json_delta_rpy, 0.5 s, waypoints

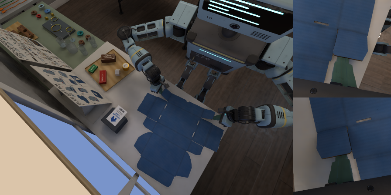R 386 -189 47, -2 33 -94, 100 2 -1, 0. L 379 193 48, 2 -35 -94, -100 -1 -2, 0. Base. Camera 789 -59 915, -34 -21 -92, -50 87 -1

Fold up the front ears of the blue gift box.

{"right": {"position": {"x": 6.1, "y": 49.6, "z": 10.0}, "rotation": {"roll": 0.5, "pitch": 0.0, "yaw": 0.0}}, "left": {"position": {"x": -1.1, "y": -58.3, "z": 10.0}, "rotation": {"roll": -0.5, "pitch": 0.2, "yaw": 0.0}}, "base": {"forward": 0.1, "left": -0.2, "turn_left": 0.0}}
